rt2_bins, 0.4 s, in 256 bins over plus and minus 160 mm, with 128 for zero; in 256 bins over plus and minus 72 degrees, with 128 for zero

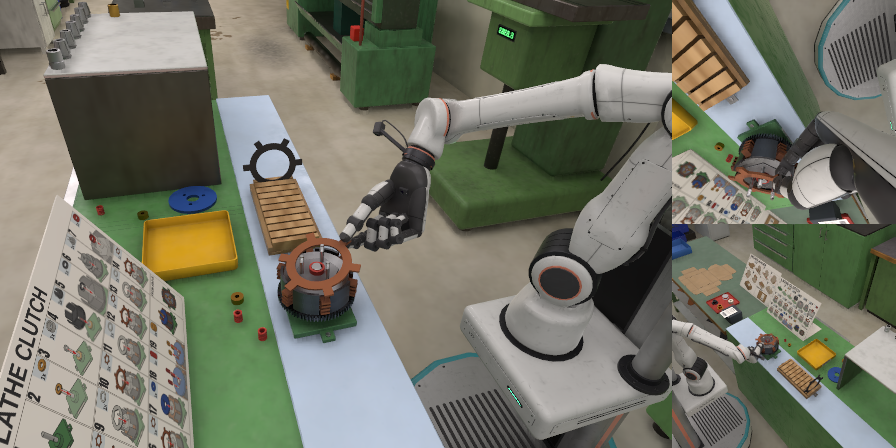R 458 -142 963, 89 43 -14, -19 8 -98, 0, tips 20 58 176, 23 76 178, 9 64 89, -14 61 79, -31 59 72. Base. Camera 710 506 1498, -27 -77 -59, -95 30 4

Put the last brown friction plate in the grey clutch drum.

0 129 126 126 132 123 125 255 128 128 128 128 128 128 128 128 128 128 128 128 128 128 128 128 128 128
